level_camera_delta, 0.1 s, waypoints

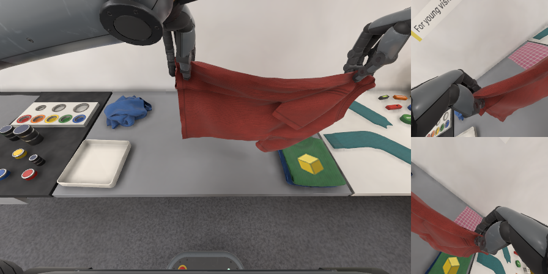R 317 180 323, 0 100 0, 1 0 100, 0, tips 16 42 122, 25 59 126, 6 58 126, -13 52 121. L -40 177 324, 0 100 0, 0 0 -100, 0, tips 18 -43 121, 25 -59 124, 6 -58 124, -13 -53 121. Base. Head 0 50. Camera 1333, 0 77 64, 100 0 0

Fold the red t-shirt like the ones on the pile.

R499500500500500501500t505529485i498477490m500486493r500499499 L499500500500499499500t504474486i498519492m500510495r500500500 B500500500 E503500
